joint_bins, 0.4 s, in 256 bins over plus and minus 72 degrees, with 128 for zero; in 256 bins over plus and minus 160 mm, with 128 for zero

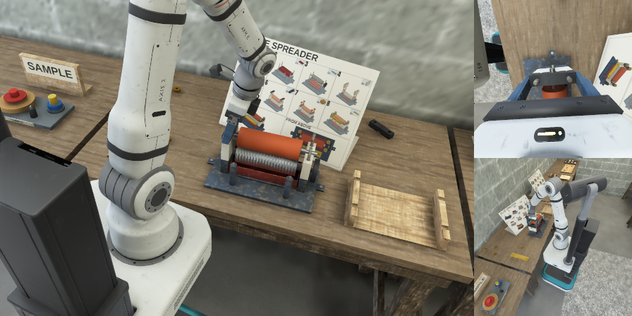R joints 14 11 131 17 45 55, 415 -39 142, -3 22 -97, 99 14 0, 87. Torso joints 487. Base. Camera -356 -367 794, 69 27 -67, 42 -91 6

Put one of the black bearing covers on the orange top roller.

128 129 128 128 127 127 178 128 128 128 128
